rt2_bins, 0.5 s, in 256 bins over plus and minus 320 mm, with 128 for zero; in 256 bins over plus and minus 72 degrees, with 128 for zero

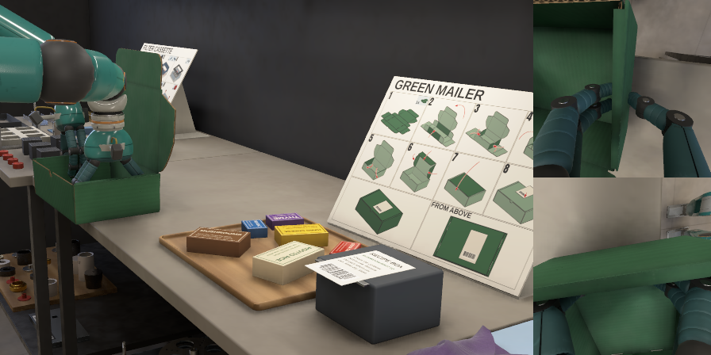R 523 -29 19, 0 0 -100, -99 12 0, 73, tips 0 -44 145, 12 46 146, -12 46 146. L 526 189 43, -2 -23 -97, -1 97 -23, 13, tips 0 14 143, 12 -16 145, -12 -16 146. Base. Camera 46 -1297 385, 53 81 -23, 84 -55 1

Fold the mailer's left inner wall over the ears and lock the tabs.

0 128 128 128 128 128 128 106 128 128 128 128 128 128 128 128 128 128 128 128 122 128 128 255 128 128 128 128 128 128 128 128 128 128 128 128
